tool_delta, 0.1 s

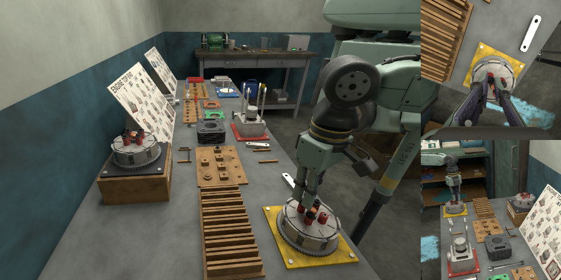R 211 323 314, 0 100 0, 86 0 51, 12. Base. Camera 431, 0 51 86, 100 -1 0

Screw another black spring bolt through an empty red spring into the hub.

R501500500500500442501 B500500500
